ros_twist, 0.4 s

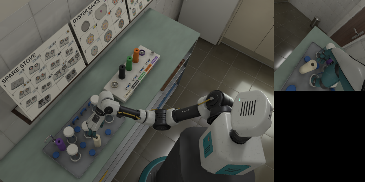R 573 -161 162, 0 0 -100, 54 84 0, 51, tips 15 14 124, 24 80 126, 6 80 125, -10 40 66, -21 39 59. Base. Camera 437 354 1485, -5 -51 -86, -100 -3 8

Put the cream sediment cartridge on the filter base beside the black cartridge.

twist: {linear: {x: 0.010, y: 0.040, z: -0.026}, angular: {x: 0.00, y: 0.00, z: 0.05}}
gripper: {position: 0.051}
thumb: {thumb_x: 0.000, thumb_y: 0.000, thumb_z: 0.000}
index: {index_x: 0.000, index_y: 0.000, index_z: 0.000}
middle: {middle_x: 0.000, middle_y: 0.000, middle_z: 0.000}
ring: {ring_x: 0.000, ring_y: 0.000, ring_z: 0.000}
little: {little_x: 0.000, little_y: 0.000, little_z: 0.000}
cmd_vel: {linear: {x: 0.000, y: 0.000}, angular: {z: 0.000}}
